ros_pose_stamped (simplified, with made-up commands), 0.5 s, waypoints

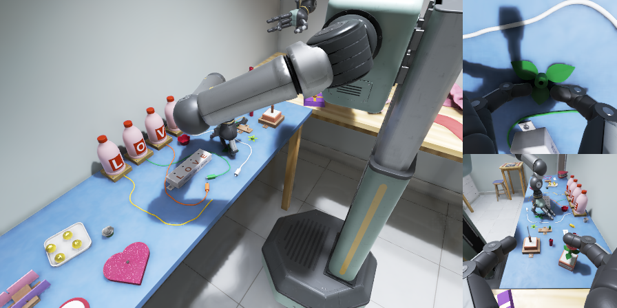R 432 -425 1114, 5 97 -25, 100 -5 1, 60, tips 0 -40 137, 23 102 129, 0 38 139, -23 103 129. L 451 99 781, 5 -3 -100, -87 49 -6, 21, tips 0 22 128, 23 -103 129, 0 -17 131, -23 -103 129. Base. Camera -28 801 1492, 42 -63 -65, -85 -52 -4
right_pose: {position: {x: 0.4322, y: -0.4250, z: 1.1144}, orientation: {x: -0.570, y: -0.549, z: -0.445, w: 0.420}}
right_gripper: {position: 0.0596}
right_thumb: {thumb_x: 0.0000, thumb_y: -0.0396, thumb_z: 0.1369}
right_index: {index_x: 0.0230, index_y: 0.1022, index_z: 0.1292}
right_middle: {middle_x: 0.0000, middle_y: 0.0377, middle_z: 0.1387}
right_ring: {ring_x: -0.0230, ring_y: 0.1026, ring_z: 0.1290}
left_pose: {position: {x: 0.4505, y: 0.0989, z: 0.7806}, orientation: {x: -0.505, y: 0.863, z: -0.025, w: 0.015}}
left_gripper: {position: 0.0212}
left_thumb: {thumb_x: 0.0000, thumb_y: 0.0220, thumb_z: 0.1281}
left_index: {index_x: 0.0230, index_y: -0.1027, index_z: 0.1290}
left_middle: {middle_x: 0.0000, middle_y: -0.0169, middle_z: 0.1307}
left_ring: {ring_x: -0.0230, ring_y: -0.1026, ring_z: 0.1293}
base: {forward: 0.0000, left: 0.0000, turn_left: 0.000}

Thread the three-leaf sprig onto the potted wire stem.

right_pose: {position: {x: 0.4326, y: -0.4250, z: 1.1143}, orientation: {x: -0.570, y: -0.549, z: -0.444, w: 0.420}}
right_gripper: {position: 0.0597}
right_thumb: {thumb_x: 0.0000, thumb_y: -0.0397, thumb_z: 0.1368}
right_index: {index_x: 0.0230, index_y: 0.1020, index_z: 0.1298}
right_middle: {middle_x: 0.0000, middle_y: 0.0377, middle_z: 0.1388}
right_ring: {ring_x: -0.0230, ring_y: 0.1019, ring_z: 0.1294}
left_pose: {position: {x: 0.4509, y: 0.0986, z: 0.7787}, orientation: {x: -0.505, y: 0.863, z: -0.026, w: 0.016}}
left_gripper: {position: 0.0071}
left_thumb: {thumb_x: 0.0000, thumb_y: 0.0167, thumb_z: 0.1292}
left_middle: {middle_x: 0.0000, middle_y: -0.0077, middle_z: 0.1308}
left_ring: {ring_x: -0.0230, ring_y: -0.1026, ring_z: 0.1295}
base: {forward: 0.0000, left: 0.0001, turn_left: 0.000}
